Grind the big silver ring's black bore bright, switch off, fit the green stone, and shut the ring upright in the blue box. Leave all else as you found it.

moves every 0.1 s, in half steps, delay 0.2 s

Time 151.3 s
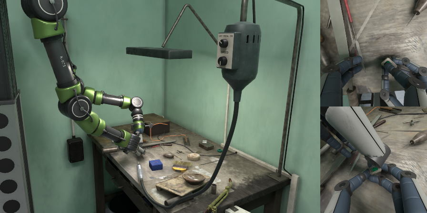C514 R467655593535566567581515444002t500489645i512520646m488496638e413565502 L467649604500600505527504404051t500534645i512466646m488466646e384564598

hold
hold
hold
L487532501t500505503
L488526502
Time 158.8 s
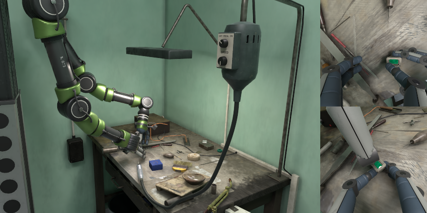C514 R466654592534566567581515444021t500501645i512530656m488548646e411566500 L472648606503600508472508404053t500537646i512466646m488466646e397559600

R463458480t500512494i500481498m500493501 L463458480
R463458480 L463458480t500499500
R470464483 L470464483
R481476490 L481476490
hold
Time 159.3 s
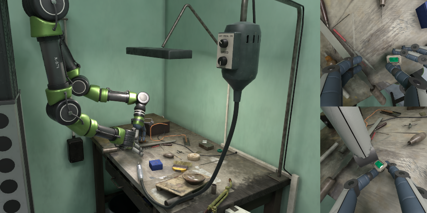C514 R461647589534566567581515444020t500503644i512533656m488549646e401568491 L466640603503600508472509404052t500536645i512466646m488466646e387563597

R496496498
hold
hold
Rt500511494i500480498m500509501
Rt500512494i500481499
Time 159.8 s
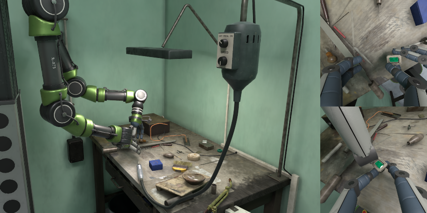C514 R459645588534566567581515444020t500503644i512533656m488548646e399568490 L465638602502600508472509404052t500535645i512466646m488466646e385563597

Rt500513494i500481499
Rt500512494
Ri500480499
Rt500511494
Ri500482499
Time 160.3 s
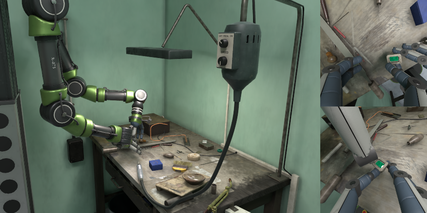C514 R459645588534566567581515444021t500507643i512534657m488557647e399568490 L465638602502600508472509404052t500535645i512466646m488466646e385563597

hold
hold
R494516504483510493500 L484478532500496500500
R490534509466520488500 L470458565500492500500
R487546514452528484500 L456448594500480500500
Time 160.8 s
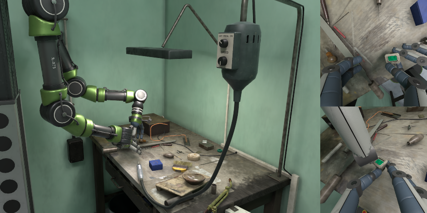C514 R459645588535566567581515444020t500509643i512535658m488557647e399568490 L465638602503600508472509404052t500535645i512466646m488466646e385563597

R488544517447530486500 L448450602500468500500
R493532521447534492500 L445456605500458500500
R498522521447536501500 L445458605502452501500
R502514520449540509500 L445460605502450501500
R506512518449540513500 L448462597502452501500
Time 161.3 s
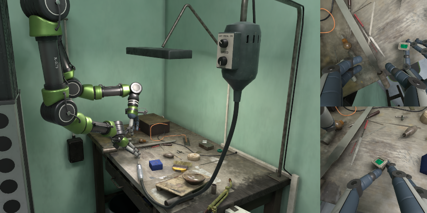C514 R458654590549580535570488429019t500509643i512535658m488557647e402567495 L456629620501600508490508401052t500535645i512466646m488466646e377565600

R506512516450542516500 L461472570500466500500
R507510514451544518500
R509510515455546520500 L490494513
R508510512458544521500 L497496501502498501500
R506506507470532515500 L498498499
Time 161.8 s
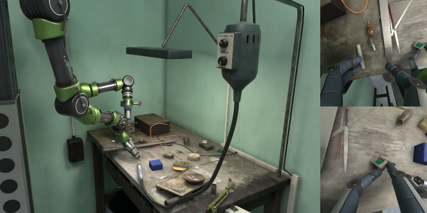C514 R459657593545589492551467420019t500510643i512535658m488557647e411563516 L448623635499600508515508401052t500535645i512466646m488466646e373566601

R502504501483518510500
hold
hold
hold
hold
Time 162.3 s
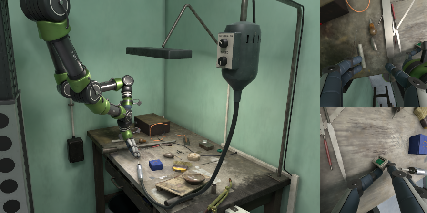C514 R460658595535589470540457419018t500511642i512536658m488557647e416556529 L448623636499600509515509402052t500535645i512466646m488466646e373566601

R498502495
hold
L502498496
hold
hold
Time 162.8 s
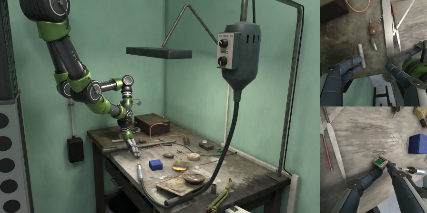C514 R460658595535589470540457419018t500511642i512536658m488557647e417556529 L448623636499600509515509402052t500535645i512466646m488466646e373566601

hold
hold
R494502489502478501500
R492502483502454501500
R489502476499430502500
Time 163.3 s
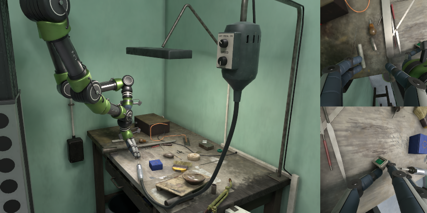C514 R460658595535589470540457419018t500511642i512536658m488557647e416556529 L448623636499600509515509402052t500535645i512466646m488466646e373566601

R489502474499418502500
R492502473501412503500
R494504473502412501500
R496504474502418501500 L498498499
R497506477502428501500
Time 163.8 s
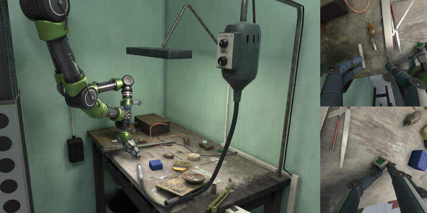C514 R459658592544589486569457442018t500511642i512536658m488557647e413561520 L448623635499600509515509402052t500535645i512466646m488466646e373566601

R497504481501450503500
hold
hold
hold
R497504497
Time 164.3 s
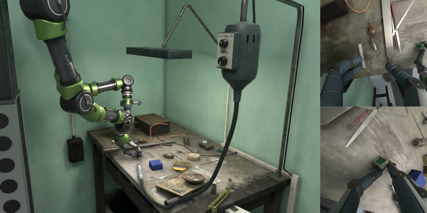C514 R459658589545589507587457477018t500511642i512537658m488557647e411563513 L448623636499600509515509402052t500535645i512466646m488466646e373566601

hold
Rt500503498i500490500 Lt500499500m500501500
Rt500499500i500499500 Lt500491498i500507499m500507499
Rt500498500i500499500m500502500 Lt500497500i500503500m500503500
R497504497t500497501m500503500 Lt500491498i500508499m500507499
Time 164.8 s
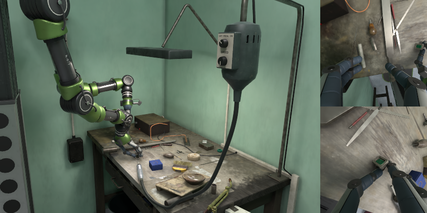C514 R459658589545589507588457478018t500511641i512537658m488557647e411563513 L448623636499600509515509402051t500535645i512466646m488467646e373566601

Ri500498500m500501500 Lt500480494i500516496m500516496
Rt500497501i500499500m500497500 Lt500502501i500499501m500499501
Rt500481503i500518496m500495500
Rt500479503i500521495m500494500
Rt500482502i500521495m500493500
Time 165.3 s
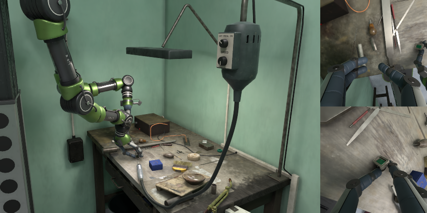C514 R458659588545589507588458478024t500508642i512540657m488557647e411563513 L448623636499600509515509402030t500523643i512476645m488476645e373566601

Rt500484503i500510497m500493500 Li500499500m500499500
Rt500485503i500501499m500493500
Rt500485504i500496500m500493500
Rt500485505i500494500m500493500
R497504497t500485505i500494499m500493500
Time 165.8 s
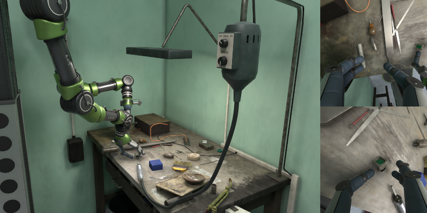C514 R459658589545589507588458478044t500492642i512559652m488547647e411563513 L448623635499600509515509402044t500531645i512470647m488470647e373566601

R497500497t500484506i500494499m500493500
R497496497t500483506i500494499m500494500
R495486496t500483506i500494499 L501508492503516497500
R494474498t500484505i500494499 L505528478511548494500
R494458498i500494499 L510544465520576489500
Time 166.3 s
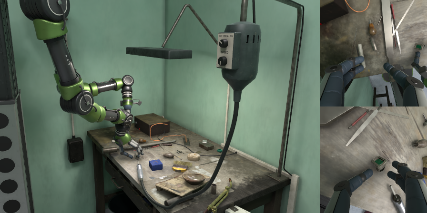C514 R459657589545589507588458478038t500488644i512549652m488537647e411564512 L448623635499600509515509402044t500531645i512470647m488470647e373566601

R496438498i500494500 L514550458523596488500
R513428486503512503500t500499499i500497499 L518546453522602485500
R538436462506536511500t500496498i500501498 L520540452521606487500
R561450439511560520500t500489498i500503497 L521536450518606488500
R576458428514576523500i500502497 L524530449517606490500
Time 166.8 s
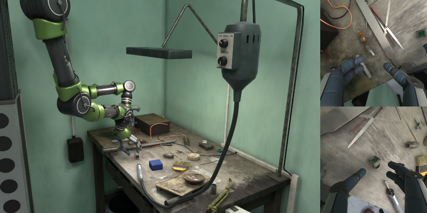C514 R459647588544590507588459476047t500474648i512541650m488536647e409565507 L451631629514597518464522409044t500531645i512470647m488470647e372566598

R581462422515582526500t500493499i500499498 L526526448516606494500
R581462422515582526500i500497499 L526522448515606496500
R582462420515582526500i500496499 L525518447514608497500
R580462419516582524500i500495500 L525514447512608498500
R580462419516582524500i500496500 L523512447513608501500
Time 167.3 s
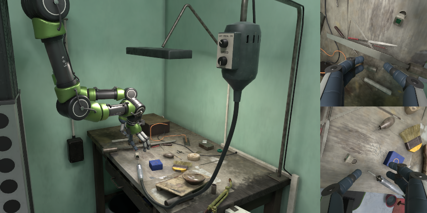C514 R474639573528596496569477431058t500463646i512541647m488536647e411566502 L457637620531594512415533459044t500531645i512470647m488470647e373566595

R580462419515582526500i500497500 L521510446512606503500
R582462420515582526500 L518508447513606505500
R582462420513582525500 L516508448514606508500
R568468431511568520500 L515506450513606510500
R543480455507544514500 L512506451514606513500
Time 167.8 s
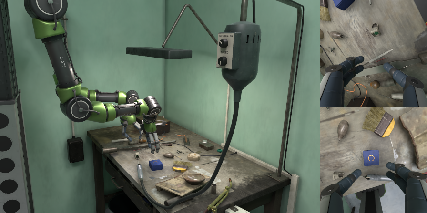C514 R490632557508600497523495403056t500463646i512536647m488536647e416565498 L462640609533594496410532530044t500531645i512470647m488470647e375566593

R518490479504520506500 L509506454516606513500
L505504457517606516500
L504504460518606519500
R498498499 L503502462519604521500
L502504466521604522500
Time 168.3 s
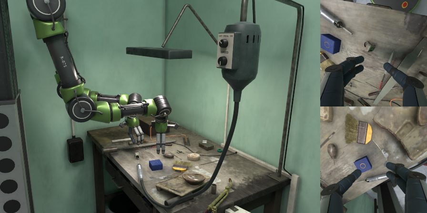C514 R497629550499600500498500400056t500463646i512536647m488536647e418565497 L464641599517598487452520585044t500531645i512470647m488470647e379565591

L503504467521602522500
L503504468523602523500
L504504471524602525500
L503506473526602526500
L505506472526602526500
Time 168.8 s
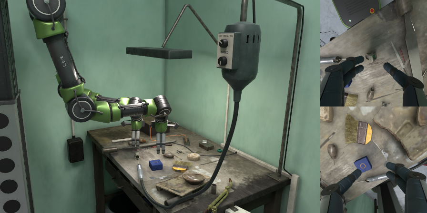C514 R497629550500600500498500400056t500463646i512536647m488536647e418565497 L464642593496600496512505599044t500531645i512470647m488470647e381565588

L506508470528600525500
L509508469529600523500
L510510467531600524500
L511512463531600524500
L510512467526584520500
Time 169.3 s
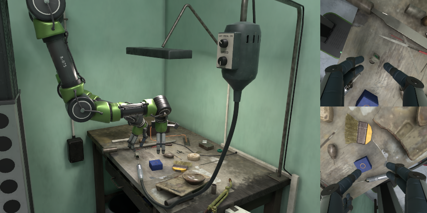C514 R497629550500600500499500400056t500463646i512536647m488536647e418565497 L466644588484595525578497563044t500531645i512470647m488470647e382564584

L507506479517554512500
L502502490
L499500497
hold
hold
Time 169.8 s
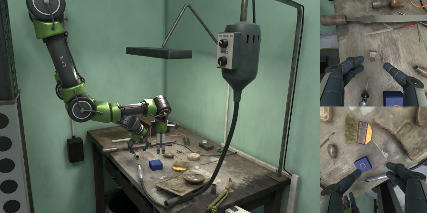C514 R497629550500600500499500400056t500463646i512536647m488536647e418565497 L468646583489589545597500523044t500531645i512470647m488470647e381564582

hold
hold
L497500503
hold
hold
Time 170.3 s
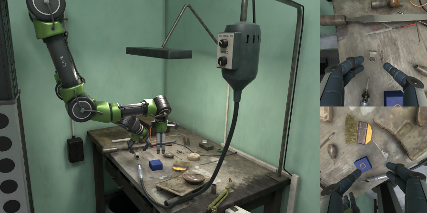C514 R497629550500600500499500400056t500463646i512536647m488536647e418565497 L468646583490589544597500523044t500531645i512470647m488470647e381564582

L497498501
hold
hold
hold
L494516508500502500500
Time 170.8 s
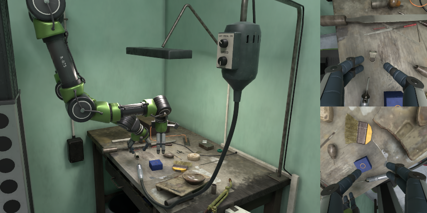C514 R497629550500600500499500400056t500463646i512536647m488536647e418565497 L468646584490589544597500523044t500531645i512470647m488470647e381564583

L491530516
L487544521
L487544521
L490538518
L494530515
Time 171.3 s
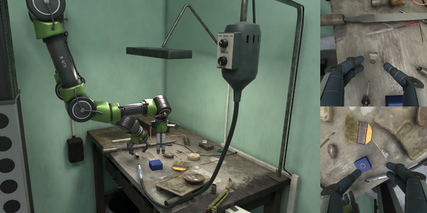C514 R497629550500600500499500400056t500463646i512536647m488536647e418565497 L467649585490589544597500522044t500531645i512470647m488470647e381564583

L495524513
L496520509
L497512507
hold
hold
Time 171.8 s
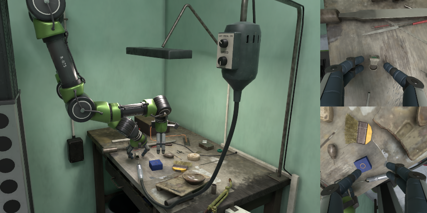C514 R497629550500600500499500400056t500463646i512536647m488536647e418565497 L465656588490589544597500522044t500531645i512470647m488470647e382564583

hold
L497502503t500495500i500505500m500505500
L495502507
Lt500495500i500505500
Lt500495500i500505500m500505500
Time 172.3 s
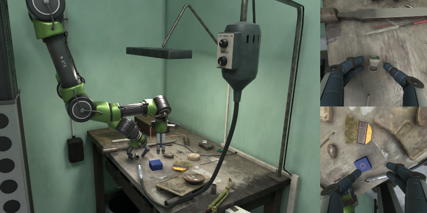C514 R497629550500600500499500400056t500463646i512536647m488536647e418565497 L465657589490589544597500522040t500529645i512472647m488471646e382564583

Lt500495500i500505500m500505500
Lt500495500i500505500
Lt500495500i500505500m500505500
Lt500495500i500505500
Lt500495500i500505500
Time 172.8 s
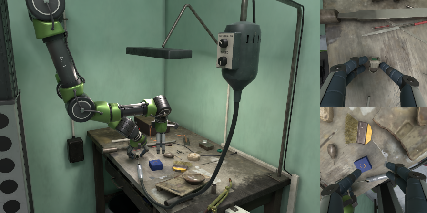C514 R497629550500600500499500400056t500463646i512536647m488536647e418565497 L465657589489589544597501522027t500521645i512480647m488475646e382564583

Lt500501500i500501500m500505500
Lt500495498i500505498m500503499
Lt500485494i500513495m500510497
Lt500476489i500519492m500517495
Lt500477488i500522490m500516495
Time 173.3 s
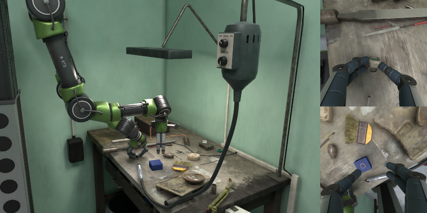C514 R497629550500600500499500400056t500463646i512536647m488536647e418565497 L465657589489589544598501522021t500518645i512482647m488478646e382564583

Lt500477489i500524490m500515495
Lt500478489
Li500525489
Lt500484493i500521492m500511497
Lt500486495i500519493m500509498
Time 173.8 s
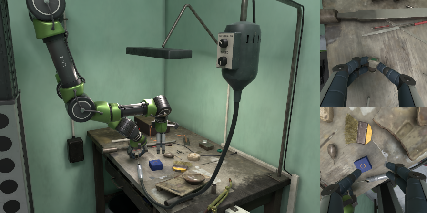C514 R497629550500600500499500400056t500463646i512536647m488536647e418565497 L465657589490589544598500522016t500514644i512482647m488481645e382564583

hold
Lt500483493i500521492m500511497
Lt500480490i500523490m500513495
L504498502495492502500t500478489i500524489m500515495
L512494503485476509500i500525489
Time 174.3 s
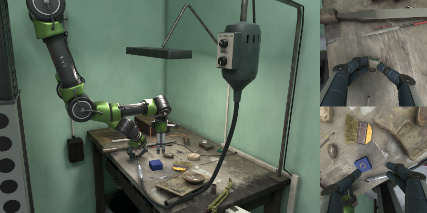C514 R497629550500600500499500400056t500463646i512536647m488536647e418565497 L465657589490589544598500522016t500515644i512482647m488481645e382564583

L517492505478458510500t500480491i500523490m500513496
L521490507476444505500t500485494i500519492m500509497
L518492508477438499500
L518492510477436492500
L516492509479434489500
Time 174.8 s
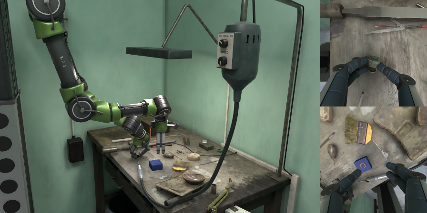C514 R497629550500600500499500400056t500463646i512536647m488536647e418565497 L467656590478593531590507543016t500515644i512482647m488481645e391561583

L513494510479434487500
L513494510482434486500
L511496511483434484500
L509496510484436482500
L507496509484436480500
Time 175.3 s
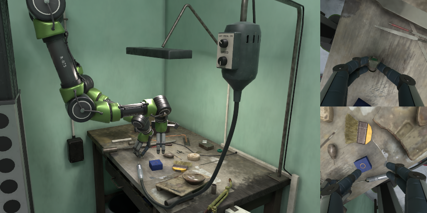C514 R497629550500600500499500400056t500463646i512536647m488536647e418565497 L471655591477597506563510577016t500515644i512482647m488481645e397559586

L502496510484438476500
L501496509486440472500
L494498508484448465500
L491498507484462456500
L483498508481478448500
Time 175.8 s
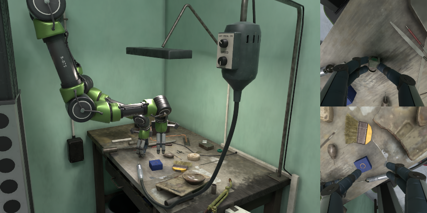C514 R497629550500600500499500400056t500463646i512536647m488536647e418565497 L473655593494599488527513595016t500515644i512482647m488481645e391561589

L479498508480490439500t500484493i500521491
L478498506484496445500t500482492i500523490m500511496
Lt500479490i500525488m500513495
L491498501494500482500t500478490i500526488m500514495
hold
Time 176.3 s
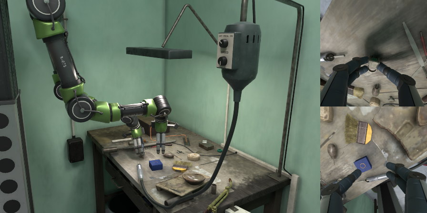C514 R497629550500600500499500400056t500463646i512536647m488536647e418565497 L470654594530593478519517597016t500515644i512482647m488481645e369567591

Lt500483493i500522490m500510497
Lt500486494i500520491m500508498
L496500498500500496500
L493500501497500486500
L488502502494500473500
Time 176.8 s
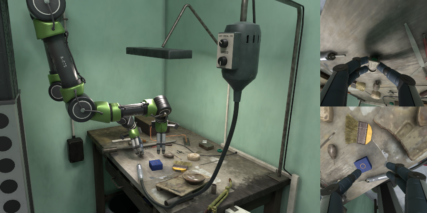C514 R497629550500600500499500400056t500463646i512536647m488536647e418565497 L470654594534591476520518596016t500515644i512482647m488481645e367567591

L485502504492500464500
L485504504489500459500t500483493i500522491m500510497
L485504504489500459500t500480491i500524489m500512496
L486504503489500460500t500478490i500526488m500514495
L486504503490500463500
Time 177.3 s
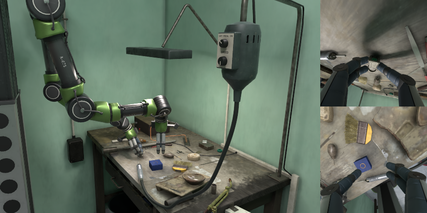C514 R497629550500600500499500400056t500463646i512536647m488536647e418565497 L469654594551581473523518596016t500515644i512482647m488481645e358568591

L488504502491500466500
L488504502494500469500
L489504500492500473500
L489504500493500475500t500481492i500524489m500512496
L492504499493502480500t500486495i500520491m500508498
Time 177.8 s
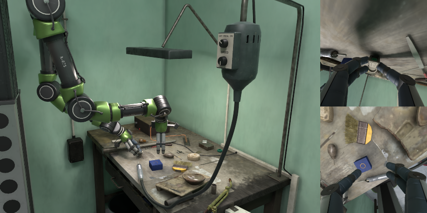C514 R497629550500600500499500400056t500463646i512536647m488536647e418565497 L467655595569565468527517595016t500515644i512482647m488482645e352567591

Lt500483493i500522490m500510497
L496502498t500484493m500509497
Lt500482492i500523489m500511496
L498500499t500479490i500525488m500513495
Lt500478489i500526487m500514495
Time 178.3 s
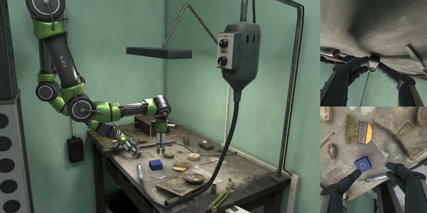C514 R497629550500600500499500400056t500463646i512536647m488536647e418565497 L466655595575556466530517594016t500515644i512483647m488481645e352567591

Lt500478490
Rt500505500i500495500m500495500 Lt500489496i500514495m500507498
Lt500501500i500501500m500500501
Rt500503499i500498499m500497499 Lt500502500i500499500m500498500
Rt500514497i500490498m500489498 Lt500502500i500498500m500497500
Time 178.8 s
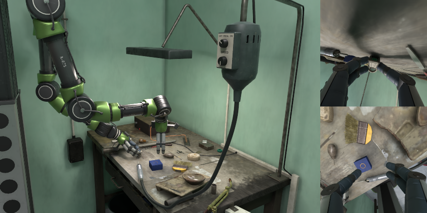C514 R497629550500600500499500400052t500465646i512534647m488534647e418565497 L466655595575556466530517594016t500515644i512482647m488481645e351567591

Rt500501500i500499500m500499500 Lt500503500i500497500m500497500
Ri500500501 Lt500509500i500491499m500492500
Lt500514500i500489499m500488500
Lt500511501m500492501
Lm500497501
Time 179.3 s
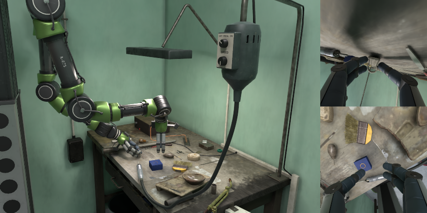C514 R497629550500600500499500400043t500470645i512530647m488530647e418565497 L466656595575556466530517594031t500523645i512476647m488475646e352567591

Rt500499500
hold
hold
L490494502
L476488510
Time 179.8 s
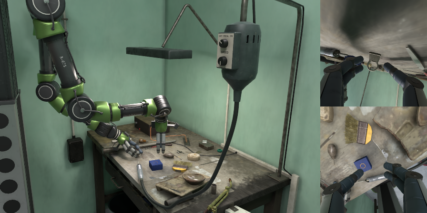C514 R497629550500600500499500400046t500468645i512531647m488531647e418565497 L466655595575556466530517594045t500531646i512469646m488469647e352567591

L463484515
L453484519
R487504514500502500500 L449486522
R468514541500506500500 L447490523
R449524568500512500500 L457490519
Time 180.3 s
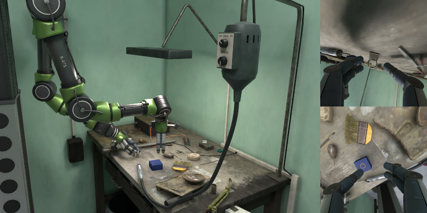C514 R497629550500600500499500400046t500468645i512531647m488531647e418565498 L461653597575556466530517594045t500532646i512469646m488469647e345567589

R438530584500514500500 L471494512
R434532589500514500500
R432532588500514500500 L495498502
R432532588501514498500
R432532588501516498500
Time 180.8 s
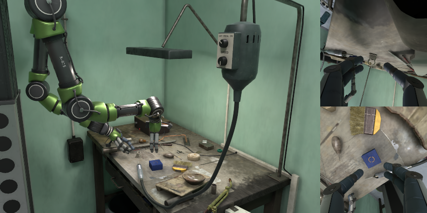C514 R487634564499600499491499400046t500468645i512531647m488531647e414565500 L454652600575556466530517594045t500532646i512469646m488469647e340566587

R432532588503516499500
R433532591502514501500
R433532591502514501500
R433532591502514501500
R444526574501512498500
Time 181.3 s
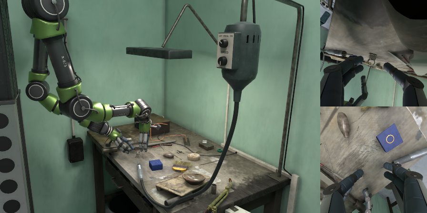C514 R474641582500600500481499402046t500468645i512531647m488531647e413565505 L454652600575556466530517594045t500532646i512469646m488469647e340566587

R463516547
hold
R493500506502502501500
hold
hold
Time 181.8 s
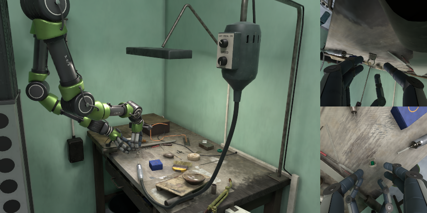C514 R466645594500600499475499403046t500468645i512531647m488531647e413564509 L454652600575556466530517594045t500532646i512469646m488469647e340566587

hold
hold
R502514496500496500500t500503499i500497499m500498499
R504530495500492500500t500512497i500490498m500491498
R506540496500490500500t500504499i500496499m500497499
